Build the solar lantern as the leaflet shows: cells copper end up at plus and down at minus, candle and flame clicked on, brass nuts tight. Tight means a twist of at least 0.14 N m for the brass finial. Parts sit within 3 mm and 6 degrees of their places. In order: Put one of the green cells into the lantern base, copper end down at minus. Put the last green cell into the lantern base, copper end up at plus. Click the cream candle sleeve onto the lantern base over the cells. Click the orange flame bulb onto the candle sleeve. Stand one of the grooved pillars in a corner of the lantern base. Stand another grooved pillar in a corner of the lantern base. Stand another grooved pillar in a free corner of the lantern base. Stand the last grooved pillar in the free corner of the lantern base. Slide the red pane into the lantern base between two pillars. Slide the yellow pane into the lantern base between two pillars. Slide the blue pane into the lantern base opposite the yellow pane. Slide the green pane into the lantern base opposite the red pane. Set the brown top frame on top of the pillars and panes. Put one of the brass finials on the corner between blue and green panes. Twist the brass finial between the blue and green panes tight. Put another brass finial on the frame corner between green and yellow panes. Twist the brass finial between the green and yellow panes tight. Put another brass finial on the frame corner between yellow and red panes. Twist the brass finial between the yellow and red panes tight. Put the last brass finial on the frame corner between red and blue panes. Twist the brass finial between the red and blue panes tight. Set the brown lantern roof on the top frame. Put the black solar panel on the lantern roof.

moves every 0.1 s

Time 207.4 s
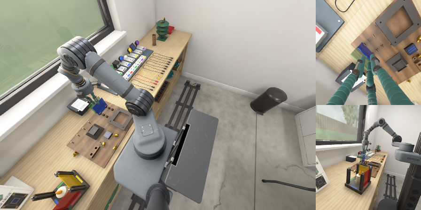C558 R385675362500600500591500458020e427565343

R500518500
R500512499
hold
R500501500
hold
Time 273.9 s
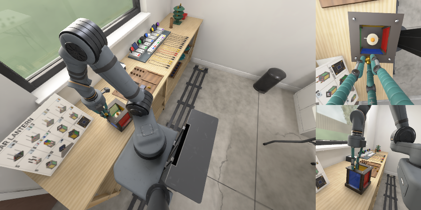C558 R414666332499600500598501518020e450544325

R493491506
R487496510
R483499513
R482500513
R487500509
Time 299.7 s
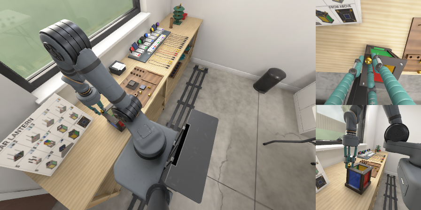C558 R406667338500600498469502595031e437545325

R500500500500445500500
R501500500499445500500e506503505
R501500501499445500500
R501499501499445501500
R499499500499445501500
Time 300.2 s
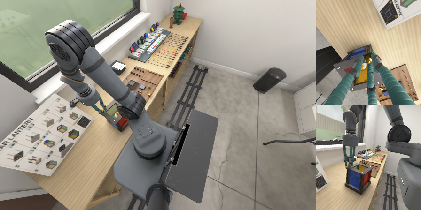C558 R406667338502600499402502521031e439546326

R499500500500445500500
R500501500500445500500
R500500500500444500500
R500500500499444500500
R500500500499445500500
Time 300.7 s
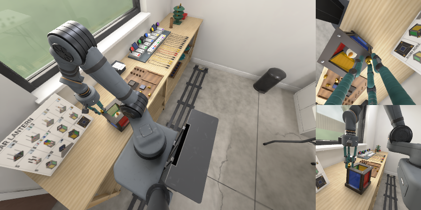C558 R406666338502600501442502419031e440547327

R500500500500445500500
R500499500500445501500
R500500500499445500500
R500500501500445500500
R499500500500445500500
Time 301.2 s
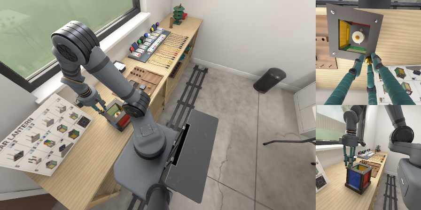C558 R406666339500600502541502409031e442547327

R500500500500445500500
R500500500500445500500
R500500500500445500500
R500500500500445500500
R500500500500445500500
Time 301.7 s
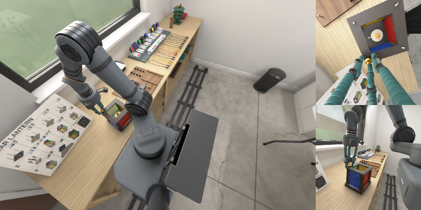C558 R406666339498600501599502489031e444547328

R500500500500444500500
R500500500500448500469
R500500500500468500500
R500500500500489500500
hold
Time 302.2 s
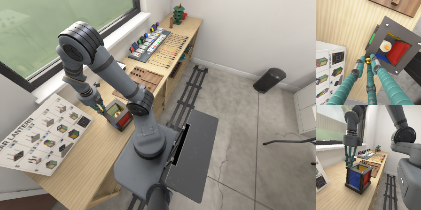C558 R406666338498600499582502557021e444548329

hold
hold
hold
hold
R500500500500504500500
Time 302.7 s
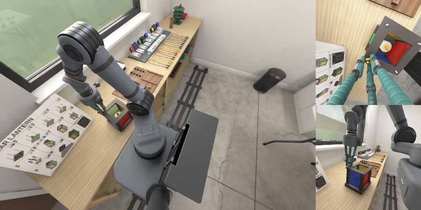C558 R406666338498600500582502557020e444548329

R500500500500523500500
R500500500500544500500
R500500500500553500500
R500500501500555500500
R500500501500555500500
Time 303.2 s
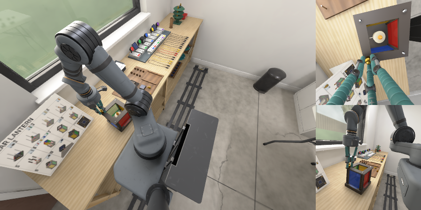C558 R406666338498600501600502495020e443547328

R500500501500555500500e500500500
R500500501500556500500
R500500501500556500500
R500500501500555500500
R500500501500555500500
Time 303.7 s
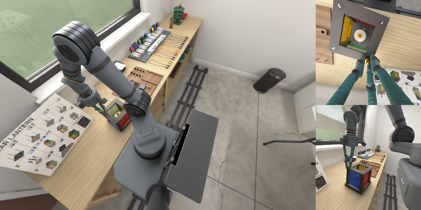C558 R406667338500600501545501411020e442547328

R500500501500556500500
R501500501500556500500
R501500501500555499500
R501500501500555499500
R501500501500556499500
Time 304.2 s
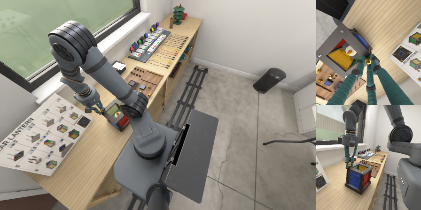C558 R406667338501600500437501422020e440547327

R501500501501555499500
R501500501501555499500
R501500500500556499500
R501500500500555499500e499500501
R501500500500555499500
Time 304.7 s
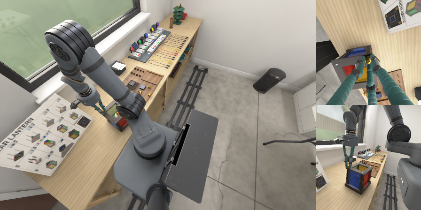C558 R406667338501600499401501515020e439546327

R501500500500556499500
R501500500500556499500
R501500500500556499500
R501500500499558499500
R501500499499559499500
